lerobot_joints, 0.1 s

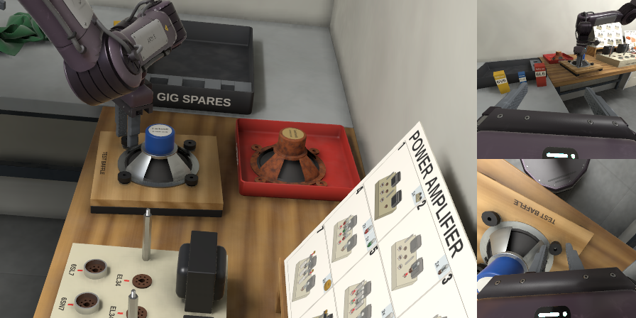R joints 25 20 -41 76 -80 -59 124, 430 -112 59, 0 0 -100, 19 98 0, 34. L joints 12 68 -62 67 8 73 -139, 408 351 162, 38 -91 -15, -93 -37 -8, 110. Torso joints 903. Base. Camera -425 -1094 840, 66 53 -53, 67 -73 10
{"right_j1.pos": 25.1, "right_j2.pos": 19.6, "right_j3.pos": -41.2, "right_j4.pos": 76.2, "right_j5.pos": -79.7, "right_j6.pos": -59.0, "right_j7.pos": 123.7, "right_grip.pos": 31, "left_j1.pos": 11.8, "left_j2.pos": 67.7, "left_j3.pos": -62.4, "left_j4.pos": 66.6, "left_j5.pos": 8.2, "left_j6.pos": 72.6, "left_j7.pos": -139.3, "left_grip.pos": 100, "t1.pos": 902.8, "forward.pos": 0.0, "left.pos": 0.0, "turn_left.pos": 0.0}

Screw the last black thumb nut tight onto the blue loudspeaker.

{"right_j1.pos": 26.1, "right_j2.pos": 20.4, "right_j3.pos": -42.9, "right_j4.pos": 76.3, "right_j5.pos": -79.6, "right_j6.pos": -57.6, "right_j7.pos": 117.7, "right_grip.pos": 36, "left_j1.pos": 11.8, "left_j2.pos": 67.8, "left_j3.pos": -62.4, "left_j4.pos": 66.7, "left_j5.pos": 8.3, "left_j6.pos": 72.6, "left_j7.pos": -139.3, "left_grip.pos": 100, "t1.pos": 902.9, "forward.pos": 0.0, "left.pos": 0.0, "turn_left.pos": 0.0}
